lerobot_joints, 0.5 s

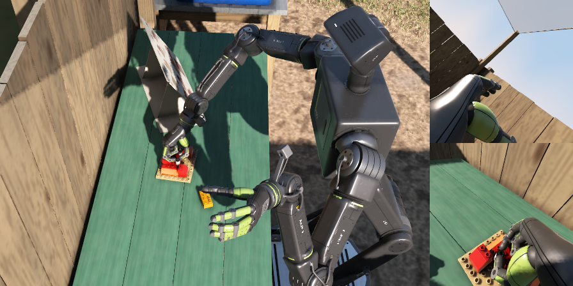R joints 72 43 -109 80 87 -15 26, 539 -155 50, -12 36 -93, 95 31 0, 4, tips 18 33 107, 19 58 108, 7 44 65, -10 43 58, -22 41 53. L joints 29 42 14 138 -14 -76 105, 434 445 622, 98 9 16, 14 -92 -35, 96, tips 15 12 123, 21 -106 124, 4 -106 125, -13 -107 122, -28 -104 102. Torso joints 454. Base. Camera 457 1074 1512, -3 -67 -74, -100 3 2
{"right_j1.pos": 71.9, "right_j2.pos": 42.6, "right_j3.pos": -109.4, "right_j4.pos": 79.8, "right_j5.pos": 87.0, "right_j6.pos": -14.6, "right_j7.pos": 26.1, "right_grip.pos": 4, "right_thumb_x.pos": 18.3, "right_thumb_y.pos": 32.5, "right_thumb_z.pos": 106.8, "right_index_x.pos": 18.7, "right_index_y.pos": 58.5, "right_index_z.pos": 107.8, "right_middle_x.pos": 6.6, "right_middle_y.pos": 44.1, "right_middle_z.pos": 64.7, "right_ring_x.pos": -9.7, "right_ring_y.pos": 42.5, "right_ring_z.pos": 58.0, "right_little_x.pos": -21.8, "right_little_y.pos": 41.2, "right_little_z.pos": 52.6, "left_j1.pos": 29.3, "left_j2.pos": 41.7, "left_j3.pos": 14.3, "left_j4.pos": 138.2, "left_j5.pos": -13.9, "left_j6.pos": -76.0, "left_j7.pos": 105.3, "left_grip.pos": 100, "left_thumb_x.pos": 15.0, "left_thumb_y.pos": 12.0, "left_thumb_z.pos": 123.1, "left_index_x.pos": 21.1, "left_index_y.pos": -105.6, "left_index_z.pos": 124.2, "left_middle_x.pos": 4.0, "left_middle_y.pos": -106.2, "left_middle_z.pos": 125.3, "left_ring_x.pos": -12.6, "left_ring_y.pos": -106.9, "left_ring_z.pos": 121.5, "left_little_x.pos": -28.2, "left_little_y.pos": -104.4, "left_little_z.pos": 102.2, "t1.pos": 453.7, "forward.pos": 0.0, "left.pos": 0.0, "turn_left.pos": 0.0}

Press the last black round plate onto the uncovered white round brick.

{"right_j1.pos": 73.4, "right_j2.pos": 43.3, "right_j3.pos": -110.2, "right_j4.pos": 81.5, "right_j5.pos": 85.0, "right_j6.pos": -15.1, "right_j7.pos": 28.9, "right_grip.pos": 14, "right_thumb_x.pos": 17.8, "right_thumb_y.pos": 26.1, "right_thumb_z.pos": 106.2, "right_index_x.pos": 17.8, "right_index_y.pos": 67.1, "right_index_z.pos": 107.3, "right_middle_x.pos": 6.5, "right_middle_y.pos": 43.6, "right_middle_z.pos": 69.0, "right_ring_x.pos": -9.7, "right_ring_y.pos": 41.0, "right_ring_z.pos": 60.5, "right_little_x.pos": -21.8, "right_little_y.pos": 40.2, "right_little_z.pos": 55.1, "left_j1.pos": 29.2, "left_j2.pos": 41.7, "left_j3.pos": 14.5, "left_j4.pos": 138.4, "left_j5.pos": -13.8, "left_j6.pos": -76.1, "left_j7.pos": 105.3, "left_grip.pos": 100, "left_thumb_x.pos": 15.0, "left_thumb_y.pos": 11.9, "left_thumb_z.pos": 123.1, "left_index_x.pos": 21.1, "left_index_y.pos": -105.6, "left_index_z.pos": 124.2, "left_middle_x.pos": 4.0, "left_middle_y.pos": -106.2, "left_middle_z.pos": 125.3, "left_ring_x.pos": -12.6, "left_ring_y.pos": -106.9, "left_ring_z.pos": 121.5, "left_little_x.pos": -28.2, "left_little_y.pos": -104.4, "left_little_z.pos": 102.2, "t1.pos": 454.2, "forward.pos": 0.0, "left.pos": 0.0, "turn_left.pos": 0.0}
